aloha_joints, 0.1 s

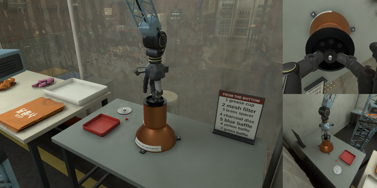R joints 67 56 21 98 -34 32 -51, 487 -541 264, 0 0 -100, 90 44 0, 24, tips 0 -25 175, 30 94 176, 0 23 177, -30 95 176. Torso joints 787. Camera -402 -689 693, 88 22 -42, 22 -97 -3
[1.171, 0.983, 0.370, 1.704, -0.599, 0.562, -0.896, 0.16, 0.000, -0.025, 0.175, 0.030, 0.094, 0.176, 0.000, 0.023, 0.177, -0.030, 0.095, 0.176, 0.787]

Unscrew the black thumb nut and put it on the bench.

[1.253, 1.008, 0.482, 1.712, -0.750, 0.608, -1.268, 0.06, 0.000, 0.001, 0.164, 0.030, 0.094, 0.176, 0.000, -0.015, 0.159, -0.030, 0.095, 0.177, 0.787]
